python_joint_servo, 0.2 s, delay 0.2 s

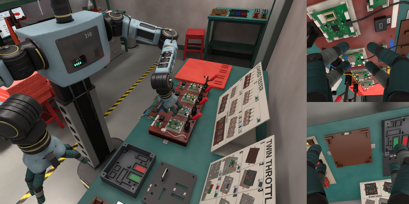R joints 80 79 -73 113 -89 97 123, 418 -360 258, 0 0 -100, 0 100 0, 112, tips 19 -66 131, 19 66 131, -19 66 131, -19 -66 131. L joints 72 33 -91 100 63 -99 63, 450 169 107, 4 34 -94, -100 10 0, 27, tips 19 22 131, 19 -22 131, -19 -21 131, -19 21 131. Torso joints 757. Base. Camera 787 -400 707, -48 60 -64, 81 59 -5
right.servo_j([1.389, 1.385, -1.266, 1.969, -1.553, 1.699, 2.151])
right.gripper.move(0.112)
right.move_thumb(0.019, -0.066, 0.131)
right.move_index(0.019, 0.066, 0.131)
right.move_middle(-0.019, 0.066, 0.131)
right.move_ring(-0.019, -0.066, 0.131)
left.servo_j([1.252, 0.582, -1.596, 1.744, 1.108, -1.726, 1.092])
left.gripper.move(0.027)
left.move_thumb(0.019, 0.022, 0.131)
left.move_index(0.019, -0.022, 0.131)
left.move_middle(-0.019, -0.021, 0.131)
left.move_ring(-0.019, 0.021, 0.131)
torso.move(0.757)
base.move(0.000, 0.000, 0.000)

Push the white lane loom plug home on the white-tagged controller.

left.servo_j([1.273, 0.579, -1.617, 1.769, 1.124, -1.686, 0.961])
left.gripper.move(0.014)
left.move_thumb(0.019, 0.014, 0.131)
left.move_index(0.019, -0.015, 0.131)
left.move_middle(-0.019, -0.015, 0.131)
left.move_ring(-0.019, 0.014, 0.131)
